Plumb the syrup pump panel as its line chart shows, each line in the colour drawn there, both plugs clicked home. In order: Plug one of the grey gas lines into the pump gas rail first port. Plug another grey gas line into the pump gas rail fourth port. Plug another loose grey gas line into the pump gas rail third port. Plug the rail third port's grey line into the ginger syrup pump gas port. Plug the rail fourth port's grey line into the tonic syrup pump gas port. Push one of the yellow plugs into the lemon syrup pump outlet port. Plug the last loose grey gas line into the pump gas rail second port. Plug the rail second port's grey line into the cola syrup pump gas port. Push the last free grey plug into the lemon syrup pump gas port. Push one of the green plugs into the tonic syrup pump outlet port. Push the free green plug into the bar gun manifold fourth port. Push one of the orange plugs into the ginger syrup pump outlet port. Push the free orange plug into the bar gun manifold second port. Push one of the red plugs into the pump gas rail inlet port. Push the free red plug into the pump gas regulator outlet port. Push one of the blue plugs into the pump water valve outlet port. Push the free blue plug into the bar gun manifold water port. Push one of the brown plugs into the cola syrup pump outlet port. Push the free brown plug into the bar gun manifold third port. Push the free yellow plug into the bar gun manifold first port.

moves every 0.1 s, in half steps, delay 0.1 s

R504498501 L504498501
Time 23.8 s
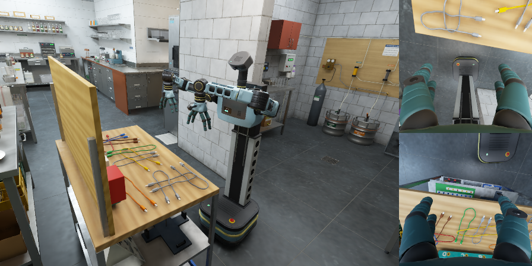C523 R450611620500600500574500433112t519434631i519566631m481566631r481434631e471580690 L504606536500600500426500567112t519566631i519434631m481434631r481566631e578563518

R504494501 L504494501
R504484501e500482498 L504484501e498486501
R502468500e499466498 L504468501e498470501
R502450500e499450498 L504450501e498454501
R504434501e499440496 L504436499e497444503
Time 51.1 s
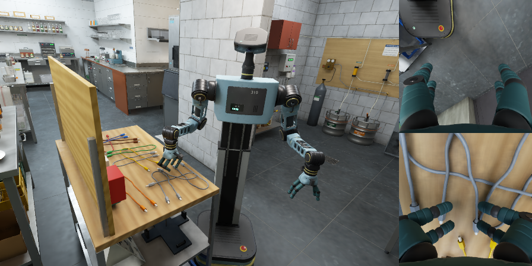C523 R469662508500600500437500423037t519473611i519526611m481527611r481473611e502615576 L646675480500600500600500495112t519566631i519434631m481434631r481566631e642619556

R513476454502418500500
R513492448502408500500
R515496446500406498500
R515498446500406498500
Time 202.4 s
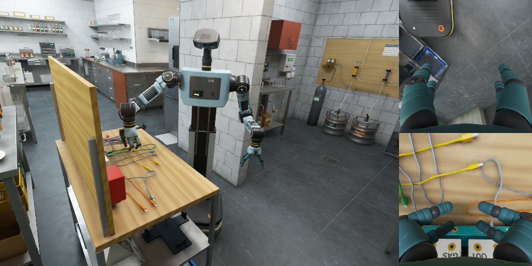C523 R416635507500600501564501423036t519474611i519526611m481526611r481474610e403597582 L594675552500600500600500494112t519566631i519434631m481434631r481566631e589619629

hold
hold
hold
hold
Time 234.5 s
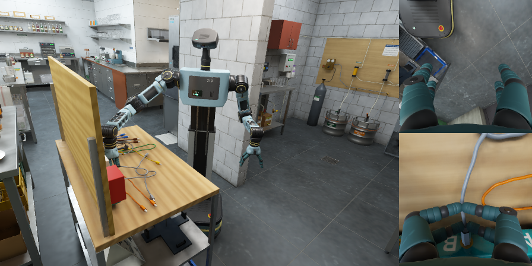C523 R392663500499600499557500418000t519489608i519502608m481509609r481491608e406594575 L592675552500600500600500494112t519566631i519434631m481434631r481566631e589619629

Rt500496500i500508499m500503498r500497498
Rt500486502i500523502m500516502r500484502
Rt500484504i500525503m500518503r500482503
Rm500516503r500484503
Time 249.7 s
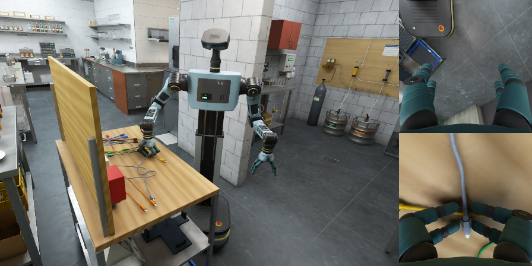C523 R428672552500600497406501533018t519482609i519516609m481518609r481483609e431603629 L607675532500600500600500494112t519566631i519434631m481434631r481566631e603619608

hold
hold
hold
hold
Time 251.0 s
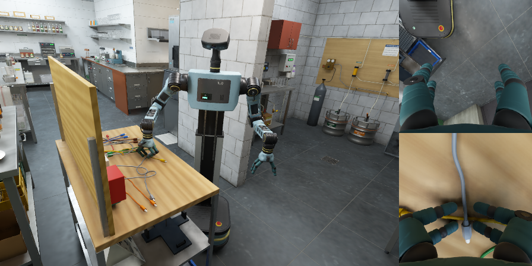C523 R426672548496599490406500533023t519480609i519519609m481520609r481480609e432603629 L607675532500600500600500494112t519566631i519434631m481434631r481566631e603619608

hold
hold
R499500498t500501500i500499500m500499500r500501500
R496502491507496498500t500501499i500498499m500498499r500502499
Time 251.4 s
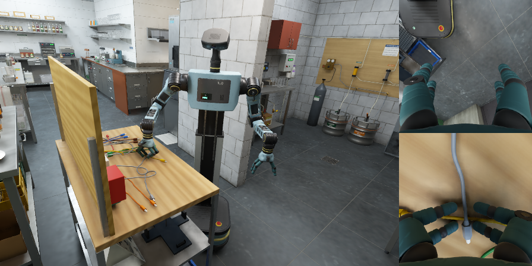C523 R426672548496599489406500533023t519480609i519519609m481520609r481480609e432603629 L607675532500600500600500494112t519566631i519434631m481434631r481566631e603619608

R492506484514492495500t500504498i500494497m500494497r500506497
R494506484t500501499i500498499m500498499r500502499
Rt500503499i500495498m500495498r500505498
R499500496t500499502i500502502m500501502r500499502
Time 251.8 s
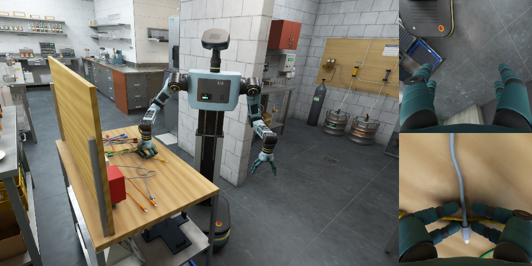C523 R426673546498600494405500530017t519483608i519516608m481516608r481484608e429605625 L607675532500600500600500494112t519566631i519434631m481434631r481566631e603619608

Rt500499501m500502502
Rt500499501r500497502
Rm500503502
Rm500503502r500499500
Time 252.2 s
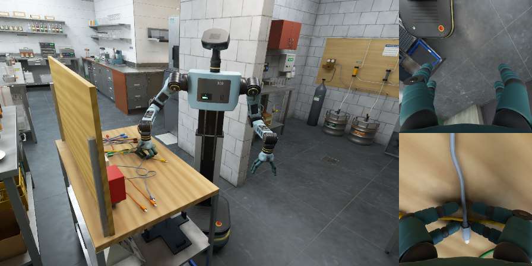C523 R425672546499600495404500530018t519482609i519517609m481516608r481483609e429605624 L607675532500600500600500494112t519566631i519434631m481434631r481566631e603619608

hold
Rt500497500i500503500m500506502r500498500
R501500506
R503500511500498500500t500498500m500506502
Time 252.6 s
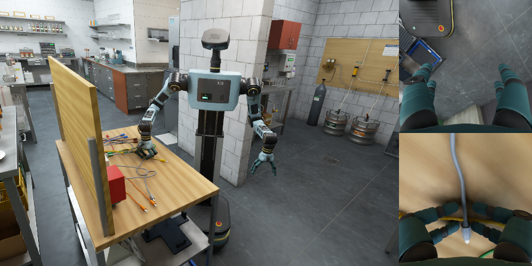C523 R425672546499600495404500530020t519482609i519518609m481517609r481482609e429605624 L607675532500600500600500494112t519566631i519434631m481434631r481566631e603619608

R504500515m500505502
R506500518500496500500
R505500514m500502501
hold
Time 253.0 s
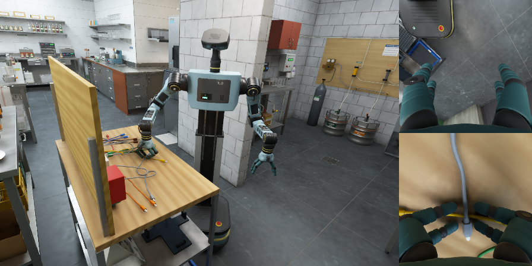C523 R426672548499600495404500528024t519480609i519520609m481522610r481480609e429604626 L607675532500600500600500494112t519566631i519434631m481434631r481566631e603619608

Rm500500501
hold
Rm500499500
hold
Rt500505500i500495499m500494499r500505499
hold
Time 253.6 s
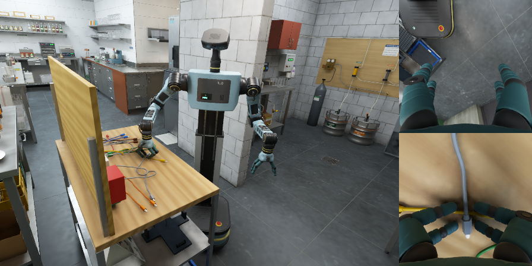C523 R426672549499600495404500528024t519480609i519520609m481522610r481480609e430604626 L607675532500600500600500494112t519566631i519434631m481434631r481566631e603619608

Rt500505500i500495500m500494499r500505500
Rt500505500i500495500m500495500r500505500
Rt500505500i500495500m500495500r500505500
Ri500495500m500500499r500500499
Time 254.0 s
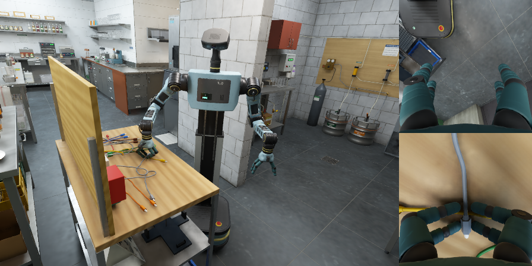C523 R426673549499600495404500528013t519486609i519515609m481516609r481485609e430604626 L607675532500600500600500494112t519566631i519434631m481434631r481566631e603619608

Rt500501498i500497498m500496497r500504497
Rt500503496i500493494m500490493r500510493
Rt500506494i500490491m500486490r500514490
Rt500507495i500489492m500485489r500515489
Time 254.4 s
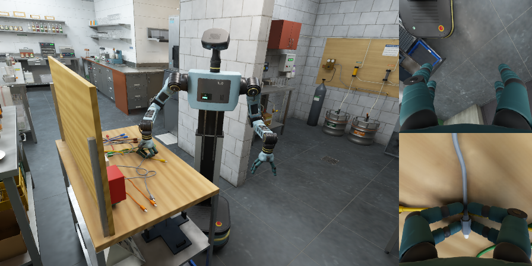C523 R426672549499600495404500528005t519489608i519510608m481515609r481486609e430604626 L607675532500600500600500494112t519566631i519434631m481434631r481566631e603619608

Rt500506497i500492494m500486490
Rm500486491
Ri500492495r500514490
Rt500505497i500493495m500487492r500514491
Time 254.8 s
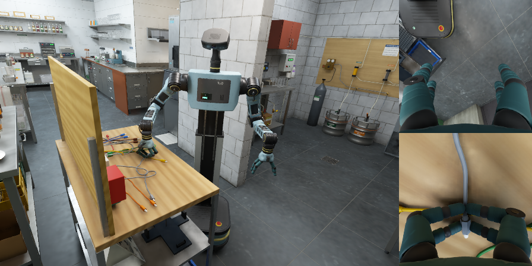C523 R426672549499600495404500528000t519492606i519508606m481513608r481487609e430604626 L607675532500600500600500494112t519566631i519434631m481434631r481566631e603619608

Rt500504498m500488493r500513492
Ri500494496m500489494
Rr500512492
Ri500495497m500490495r500512493
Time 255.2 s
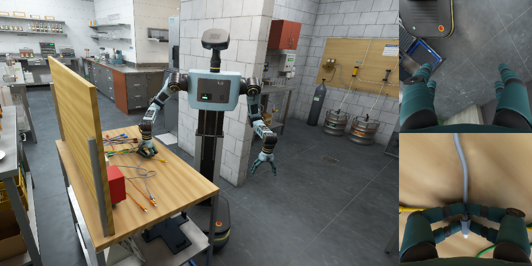C523 R426672549499600495404500528000t519492607i519508606m481513608r481487610e430604626 L607675532500600500600500494112t519566631i519434631m481434631r481566631e603619608

Rt500503498m500491495r500511493
Rt500502499i500496498r500510494
Rm500492496
hold
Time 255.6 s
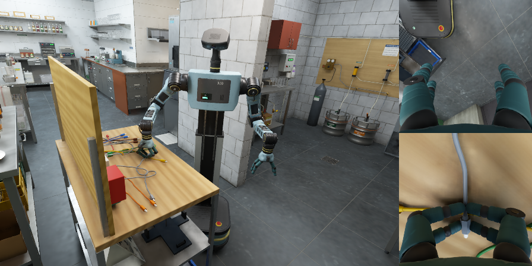C523 R426672549499600495404500528000t519492607i519508607m481513609r481487610e430604626 L607675532500600500600500494112t519566631i519434631m481434631r481566631e603619608

Ri500497498r500509494
Rt500502499m500493496r500509495
R500494502e492494500
R500484502r500508495
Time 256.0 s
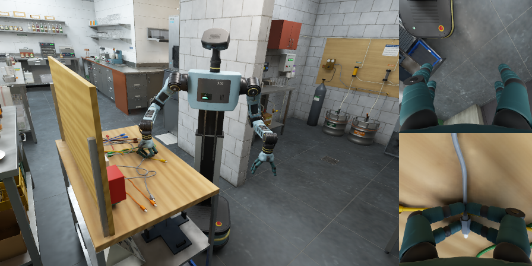C523 R426672549499600495404500528000t519492607i519508607m481514609r481487610e430604626 L607675532500600500600500494112t519566631i519434631m481434631r481566631e603619608

R500474500i500498498m500493497
R502470500t500501499r500508495
R502474500m500494497
R502480500
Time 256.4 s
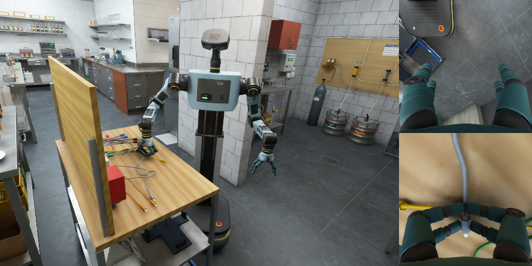C523 R426670549499600495404500528001t519492608i519509608m481514609r481487610e428602627 L607675532500600500600500494112t519566631i519434631m481434631r481566631e603619608

hold
hold
R500498500m500493496
hold
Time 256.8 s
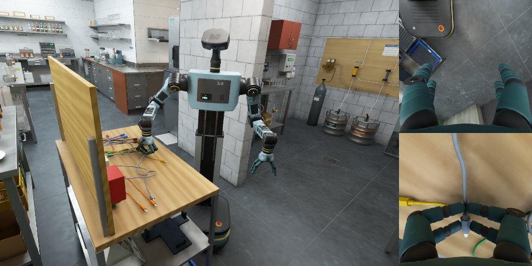C523 R426667549499600495404500528001t519491608i519509608m481514609r481487611e428602627 L607675532500600500600500494112t519566631i519434631m481434631r481566631e603619608

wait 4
R499500487500498500500
R496500474500496500500
R491500453500492500500
R487500435500490500500
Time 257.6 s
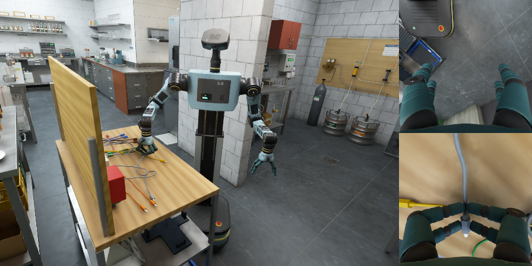C523 R426667548499600495404500527001t519491608i519509607m481514609r481487611e427603626 L607675532500600500600500494112t519566631i519434631m481434631r481566631e603619608

R485502424500488500500
R487506427500488500500
R490516446
R495526470498494500500
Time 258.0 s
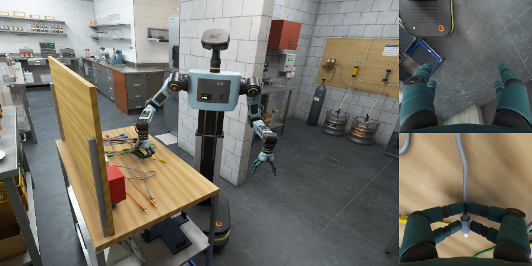C523 R424667537499600496402500522001t519491608i519509607m481514609r481487611e423606614 L607675532500600500600500494112t519566631i519434631m481434631r481566631e603619608

R498528489
R502524500
R501514502
hold
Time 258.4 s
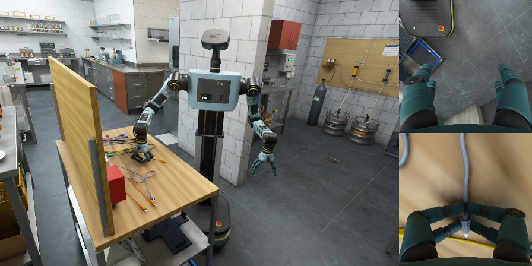C523 R423671532500600496402500518001t519491608i519509607m481514609r481487611e423608610 L607675532500600500600500494112t519566631i519434631m481434631r481566631e603619608

hold
Rt500502499
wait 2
Rt500501499i500499499m500494496r500507495
Rt500496500i500504500m500499498r500502497
Rt500490501i500509501m500504499r500495498
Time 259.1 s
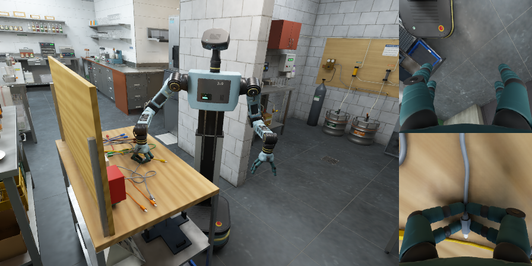C523 R423672532500600495402501518001t519491608i519508607m481514609r481487610e423608610 L607675532500600500600500494112t519566631i519434631m481434631r481566631e603619608

Rt500489501i500511502m500506500r500493499
Rm500506501r500493500
Rr500496500
Rm500502500
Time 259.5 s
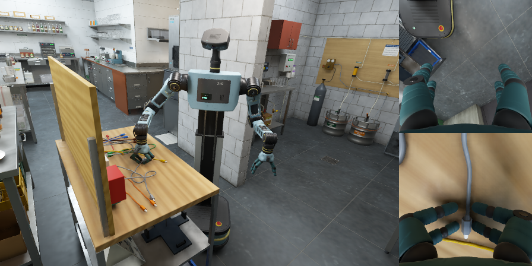C523 R423673532500600495402501518021t519481609i519518609m481519609r481481609e423608611 L607675532500600500600500494112t519566631i519434631m481434631r481566631e603619608

Rm500501500
hold
Rr500501500
R499498496502500500500
R497498487
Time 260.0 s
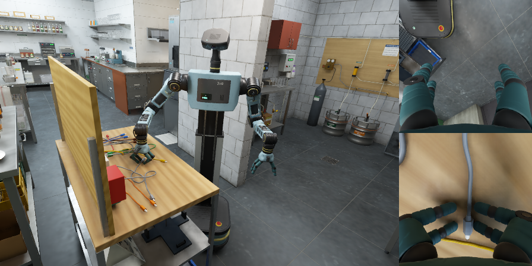C523 R423673532500600495402500518024t519480609i519520609m481520609r481480609e423608611 L607675532500600500600500494112t519566631i519434631m481434631r481566631e603619608

R495498476504500499500e489502469
R494498472506500499500
R495498476
R497498485m500499500
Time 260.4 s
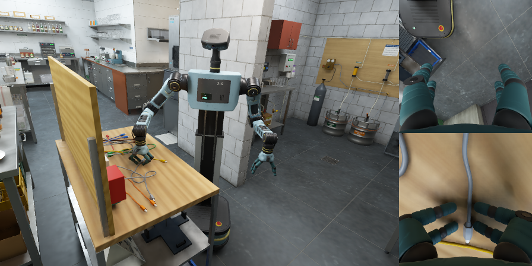C523 R422672528500600498402500518024t519480609i519520609m481521609r481480609e422608606 L607675532500600500600500494112t519566631i519434631m481434631r481566631e603619608

hold
hold
hold
hold
R494498507t500501500i500499500m500499500r500501500
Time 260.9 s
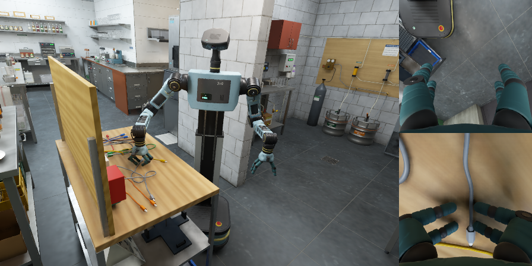C523 R422672527500600499402500518024t519480609i519520609m481520609r481480609e422609604 L607675532500600500600500494112t519566631i519434631m481434631r481566631e603619608

R489498512500498500500t500503499i500495498m500496498r500504498
R489500512t500501499i500498499m500498499r500502499
R494504509t500503498i500494497m500494497r500506497
Rt500500501i500501501m500501501r500499501
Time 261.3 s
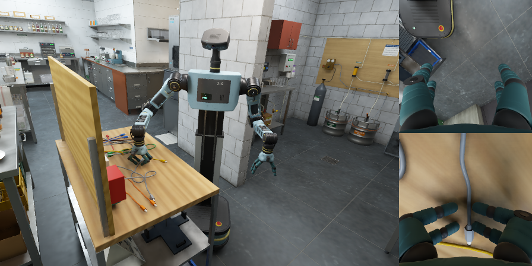C523 R421672528500600499402500517019t519482608i519517608m481517608r481483608e421608605 L607675532500600500600500494112t519566631i519434631m481434631r481566631e603619608

hold
R502500500i500503502
hold
hold
Rt500505500i500495500m500496500r500504500
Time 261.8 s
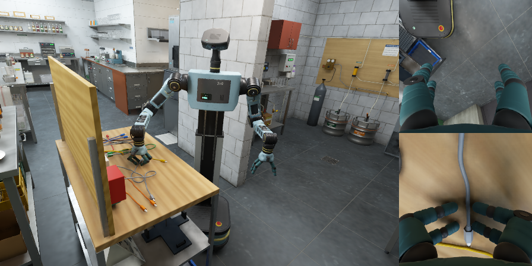C523 R421673528500600499402500517020t519482609i519518609m481518609r481482609e421608605 L607675532500600500600500494112t519566631i519434631m481434631r481566631e603619608

hold
Rt500505500i500495500m500495500r500505500
Rt500505500i500495500m500495500r500505500
Rt500505500i500495500m500495500r500504500
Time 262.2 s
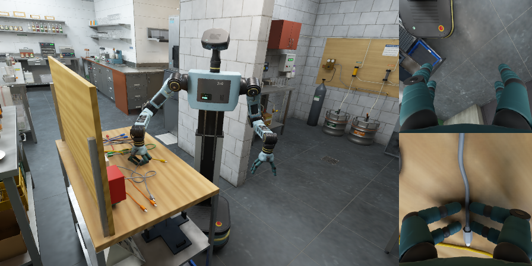C523 R421673528500600499402500517010t519487609i519513609m481514609r481486609e421608605 L607675532500600500600500494112t519566631i519434631m481434631r481566631e603619608

Rt500505500i500495500m500495500r500505500
Rt500505500i500495500m500495500r500505500
Rt500505500i500495500m500501500r500500501
Rt500506500i500495500m500501500r500499500
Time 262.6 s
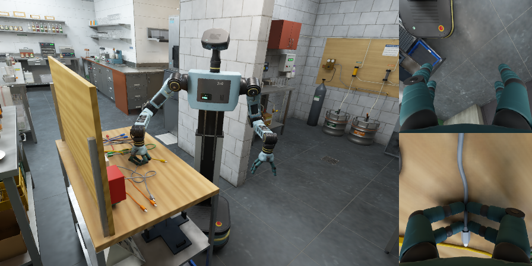C523 R421673528500600499402500517001t519492610i519509610m481510609r481490609e421608605 L607675532500600500600500494112t519566631i519434631m481434631r481566631e603619608

Rt500504497i500494496m500494497r500506497
Rt500510491i500485487m500484489r500515489
Rt500514485i500478477m500478480r500521480
Rt500516484i500477476m500478478r500522478
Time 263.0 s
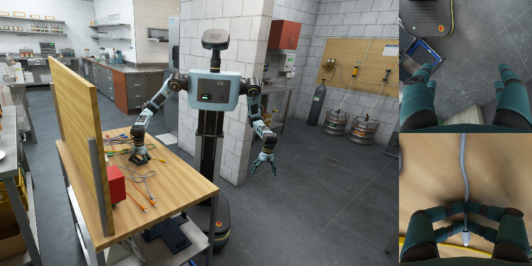C523 R421673528500600498402500517000t519493610i519508610m481509609r481491609e421608605 L607675532500600500600500494112t519566631i519434631m481434631r481566631e603619608

Ri500478477
Rt500515485
hold
R500502502
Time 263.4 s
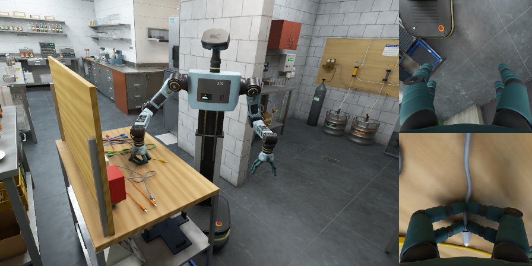C523 R421673528500600499402500517000t519494610i519507609m481508609r481492609e421608605 L607675532500600500600500494112t519566631i519434631m481434631r481566631e603619608

hold
hold
hold
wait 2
R500482498
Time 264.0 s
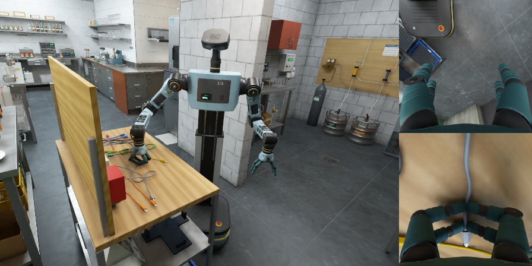C523 R421673528500600499402500517000t519494610i519507609m481508609r481492609e421608605 L607675532500600500600500494112t519566631i519434631m481434631r481566631e603619608

R499458496
R498414489500500498500t500514486i500480479m500480480r500520480
R500380484502498499500t500513488i500482482m500482483r500518483
R502362474502482499500t500511490i500484485m500484486r500516486
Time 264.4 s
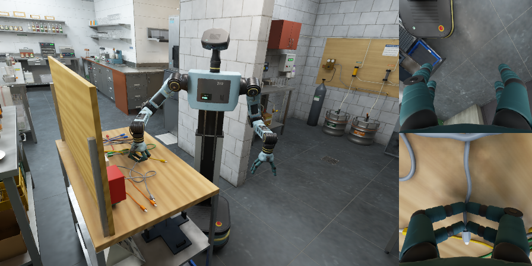C523 R420667528500600499402500517000t519494610i519507609m481508609r481492609e420607605 L607675532500600500600500494112t519566631i519434631m481434631r481566631e603619608

R505366464502464500500t500509492i500486488m500487489r500514489e445450448
R507398454502440500500t500508494i500489491m500489492r500511492e436436439
R510436449502424500500t500506495i500491494m500492494r500508494e443436437
R510466449502412499500t500504497i500494496m500495497r500505496
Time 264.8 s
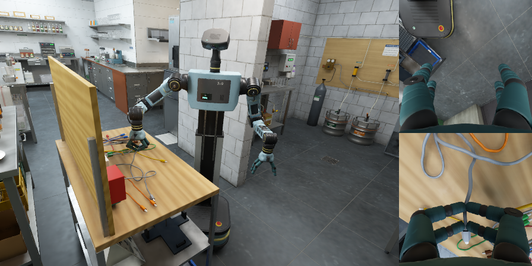C523 R421645521500600500400500495000t519494610i519508609m481508609r481491609e413601598 L607675532500600500600500494112t519566631i519434631m481434631r481566631e603619608

R510480449500408498500t500503497i500495497m500496497r500505497
R510486449500406498500m500495497
R510490449499408498500t500504497i500494496r500506496
R510492449498408500500t500505497i500493495m500494496r500507495
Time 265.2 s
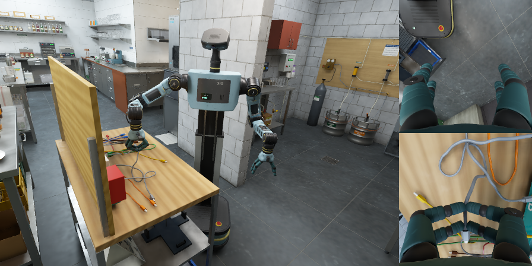C523 R423642513500600501412500452000t519493610i519508610m481509609r481491610e407594588 L607675532500600500600500494112t519566631i519434631m481434631r481566631e603619608

R512492449498408500500t500505496m500493495r500508495
R513494448498408500500i500492494r500508494
R513496448498408500500t500506496i500491494m500492494r500509494
R512500449498408500500t500506495i500491493r500509493
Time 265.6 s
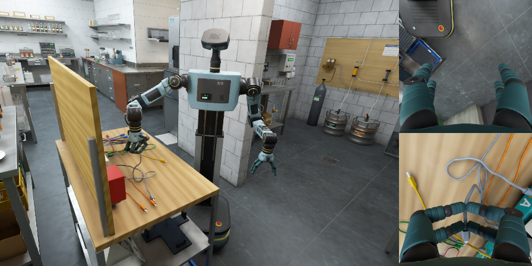C523 R425640504500600501455501411000t519493610i519508609m481509609r481491610e408593579 L607675532500600500600500494112t519566631i519434631m481434631r481566631e603619608

R512500449498406500500i500490493m500491493r500510493
R512502449498406500500t500507495m500490493
R510502449498406500500t500507494i500489492m500490492r500511492
R509502447498408500500t500505496i500492495m500492495r500508495
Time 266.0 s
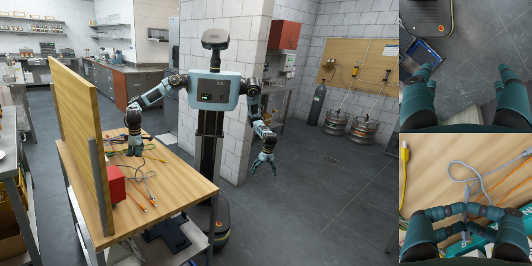C523 R426641495500600501507501400000t519493609i519508609m481508609r481491609e410593570 L607675532500600500600500494112t519566631i519434631m481434631r481566631e603619608

R505504446498410500500t500503498i500495497m500496497r500505497
R489510442498424500500
R473516442498442500500
R461518447498464501500
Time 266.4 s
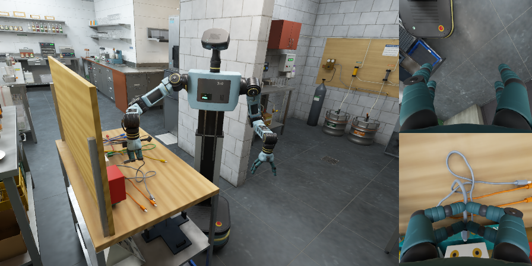C523 R426642485501600501553500415000t519493610i519508610m481509609r481492609e414593561 L607675532500600500600500494112t519566631i519434631m481434631r481566631e603619608

R460518460
R467512474t500504497m500495497
R477508484i500494496r500504497
R487504493t500505496i500493495m500494496r500505496
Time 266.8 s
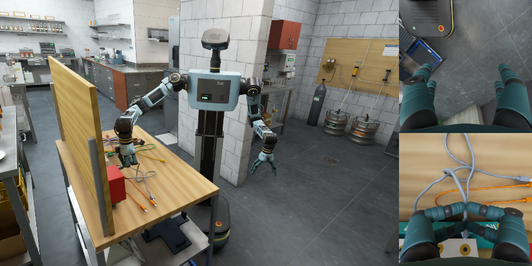C523 R421645479501600501562500422000t519493610i519508610m481508609r481493609e417592555 L607675532500600500600500494112t519566631i519434631m481434631r481566631e603619608

Rr500506496
Rt500506496i500492494m500493495
Rt500506495i500491493r500507495
Rm500492494
Rt500507495i500490493r500508494
R500496502500500502500t500507494i500490492m500491493
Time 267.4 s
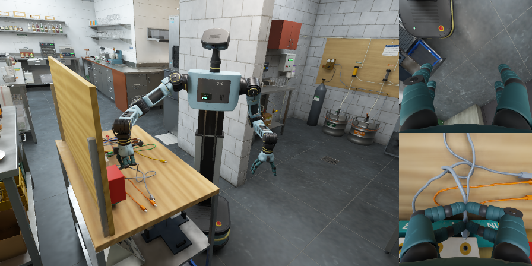C523 R419646477500600500562500422000t519493610i519508610m481508609r481493609e418591554 L607675532500600500600500494112t519566631i519434631m481434631r481566631e603619608

R498494500497498505500i500489491m500490492r500509493
R496490499494496507500t500508494
R494488499492496508500i500488491m500489492r500510492
R494488499492496508500t500508493i500488490m500488491r500511491
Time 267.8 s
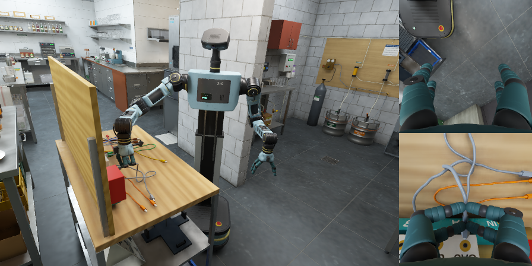C523 R418645477497600498563500423000t519493609i519508609m481508609r481493609e417591555 L607675532500600500600500494112t519566631i519434631m481434631r481566631e603619608

R492492498t500509493i500487489m500488490
R491496496r500512490
R489502493t500509492i500486488m500487488
R489504493t500510492r500513489
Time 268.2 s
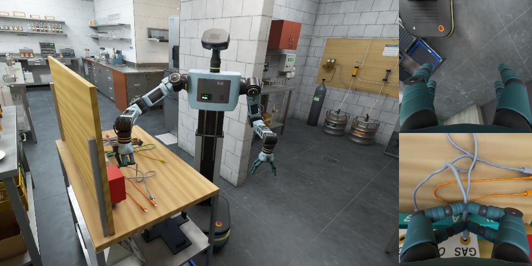C523 R417644476495600495564500423000t519494609i519507609m481508609r481493609e416591556 L607675532500600500600500494112t519566631i519434631m481434631r481566631e603619608

R489504493i500485487m500486487
R489502493t500510491r500514488
R491500494t500511491i500484486m500485486r500514487
Rm500488490r500512490
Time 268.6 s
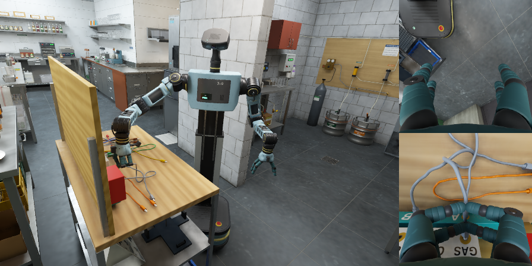C523 R415645475495600495564500423000t519494609i519507609m481505607r481495607e417591554 L607675532500600500600500494112t519566631i519434631m481434631r481566631e603619608

hold
R496500499t500511490i500483485m500487489r500512490
Rt500512490i500483484m500487488r500513489
Ri500482484m500486488
